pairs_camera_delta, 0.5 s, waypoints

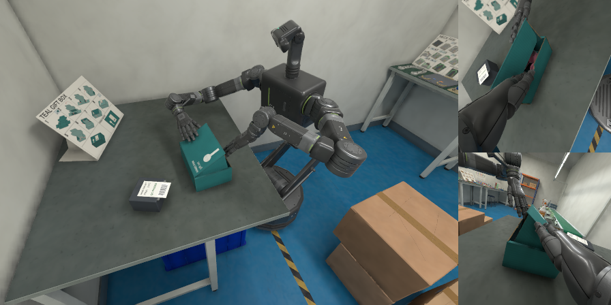R -173 -87 1098, 45 80 39, 23 32 -92, 31, tips 55 104 74, 28 146 93, 5 154 101, -17 145 98, -40 123 86. L 76 6 948, 21 75 63, 96 -2 -29, 30, tips 55 -104 74, 27 -144 97, 4 -153 102, -18 -142 100, -40 -123 85. Base. Camera 1569, 2 -73 -68

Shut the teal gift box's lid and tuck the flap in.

R: position x=-1 y=+9 z=+8 rotation rx=-1.2 ry=-2.8 rz=+3.1 grip=-4 thumb thumb_x=+0 thumb_y=+0 thumb_z=+1 index index_x=-3 index_y=-7 index_z=+8 middle middle_x=+0 middle_y=-2 middle_z=+3 ring ring_x=+0 ring_y=-1 ring_z=+1 little little_x=+0 little_y=+0 little_z=+0 | L: position x=+5 y=+0 z=+3 rotation rx=+0.0 ry=-0.2 rz=+0.0 grip=-1 thumb thumb_x=+0 thumb_y=+0 thumb_z=+0 index index_x=+0 index_y=+1 index_z=+0 middle middle_x=+0 middle_y=+0 middle_z=+0 ring ring_x=-2 ring_y=-4 ring_z=-5 little little_x=+0 little_y=+0 little_z=+0
